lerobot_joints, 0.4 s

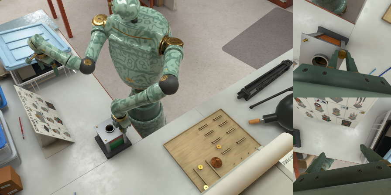R joints 80 -23 63 109 33 152 35, 408 -399 1122, 0 0 -100, 0 -100 0, 110. L joints 107 26 -128 97 -100 67 -149, 466 148 958, 0 0 -100, 28 96 0, 24. Torso joints 396. Base. Camera 1028 661 2142, -54 -33 -77, -50 87 -2
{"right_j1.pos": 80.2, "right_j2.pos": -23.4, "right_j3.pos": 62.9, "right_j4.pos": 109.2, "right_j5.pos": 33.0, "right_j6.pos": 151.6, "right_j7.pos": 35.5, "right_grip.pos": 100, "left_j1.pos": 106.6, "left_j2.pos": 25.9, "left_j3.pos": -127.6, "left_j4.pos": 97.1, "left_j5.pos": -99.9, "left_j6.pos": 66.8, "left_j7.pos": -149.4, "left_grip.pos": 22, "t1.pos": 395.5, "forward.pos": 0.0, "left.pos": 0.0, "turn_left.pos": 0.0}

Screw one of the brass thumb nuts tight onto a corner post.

{"right_j1.pos": 80.2, "right_j2.pos": -23.3, "right_j3.pos": 62.9, "right_j4.pos": 109.2, "right_j5.pos": 33.0, "right_j6.pos": 151.6, "right_j7.pos": 35.5, "right_grip.pos": 100, "left_j1.pos": 105.5, "left_j2.pos": 26.5, "left_j3.pos": -125.9, "left_j4.pos": 96.8, "left_j5.pos": -101.6, "left_j6.pos": 68.6, "left_j7.pos": -116.0, "left_grip.pos": 39, "t1.pos": 395.4, "forward.pos": 0.0, "left.pos": 0.0, "turn_left.pos": 0.0}
